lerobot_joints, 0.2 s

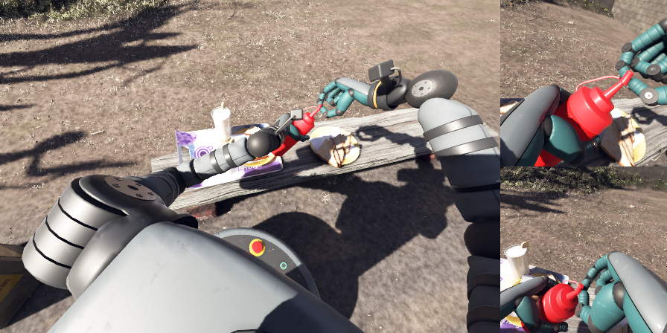R joints 74 18 -61 71 -94 57 -165, 541 73 456, -19 47 -86, 80 58 14, 0, tips 17 38 106, 19 52 108, 6 45 63, -10 44 55, -22 42 51. L joints 21 31 -34 118 1 -64 106, 523 91 369, 53 -61 -59, -77 -64 -3, 24, tips 22 -23 122, 20 -65 124, 5 -59 124, -12 -65 121, -28 -86 110. Torso joints 159. Camera 111 36 785, 43 27 -86, 53 -85 0
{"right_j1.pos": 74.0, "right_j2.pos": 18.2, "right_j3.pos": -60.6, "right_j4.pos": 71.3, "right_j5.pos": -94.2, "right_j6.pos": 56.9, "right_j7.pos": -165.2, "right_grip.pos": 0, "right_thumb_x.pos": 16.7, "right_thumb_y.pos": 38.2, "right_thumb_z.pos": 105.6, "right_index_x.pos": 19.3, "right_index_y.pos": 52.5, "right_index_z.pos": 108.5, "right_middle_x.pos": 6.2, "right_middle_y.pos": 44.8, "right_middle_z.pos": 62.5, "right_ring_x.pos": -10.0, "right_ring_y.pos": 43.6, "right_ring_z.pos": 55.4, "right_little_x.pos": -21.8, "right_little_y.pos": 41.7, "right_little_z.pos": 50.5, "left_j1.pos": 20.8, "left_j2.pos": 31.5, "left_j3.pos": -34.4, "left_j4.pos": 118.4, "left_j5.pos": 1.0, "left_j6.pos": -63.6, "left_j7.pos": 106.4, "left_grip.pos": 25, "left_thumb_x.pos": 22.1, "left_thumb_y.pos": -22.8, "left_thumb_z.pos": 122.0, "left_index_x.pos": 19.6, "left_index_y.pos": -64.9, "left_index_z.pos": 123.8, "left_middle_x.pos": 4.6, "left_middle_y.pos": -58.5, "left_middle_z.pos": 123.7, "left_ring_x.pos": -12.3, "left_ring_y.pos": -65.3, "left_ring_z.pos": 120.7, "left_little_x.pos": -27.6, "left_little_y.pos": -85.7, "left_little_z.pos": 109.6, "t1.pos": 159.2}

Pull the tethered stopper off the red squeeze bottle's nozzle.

{"right_j1.pos": 73.8, "right_j2.pos": 18.1, "right_j3.pos": -60.9, "right_j4.pos": 71.3, "right_j5.pos": -94.5, "right_j6.pos": 56.7, "right_j7.pos": -165.1, "right_grip.pos": 0, "right_thumb_x.pos": 17.2, "right_thumb_y.pos": 42.7, "right_thumb_z.pos": 103.6, "right_index_x.pos": 19.8, "right_index_y.pos": 47.0, "right_index_z.pos": 105.0, "right_middle_x.pos": 6.2, "right_middle_y.pos": 44.8, "right_middle_z.pos": 63.0, "right_ring_x.pos": -10.2, "right_ring_y.pos": 43.5, "right_ring_z.pos": 55.5, "right_little_x.pos": -21.4, "right_little_y.pos": 41.7, "right_little_z.pos": 50.6, "left_j1.pos": 21.1, "left_j2.pos": 31.3, "left_j3.pos": -34.5, "left_j4.pos": 118.4, "left_j5.pos": 0.5, "left_j6.pos": -63.7, "left_j7.pos": 106.2, "left_grip.pos": 9, "left_thumb_x.pos": 25.1, "left_thumb_y.pos": -55.8, "left_thumb_z.pos": 112.0, "left_index_x.pos": 19.9, "left_index_y.pos": -43.3, "left_index_z.pos": 116.7, "left_middle_x.pos": 4.8, "left_middle_y.pos": -51.9, "left_middle_z.pos": 120.6, "left_ring_x.pos": -12.6, "left_ring_y.pos": -63.1, "left_ring_z.pos": 119.8, "left_little_x.pos": -27.6, "left_little_y.pos": -85.2, "left_little_z.pos": 109.5, "t1.pos": 159.3}
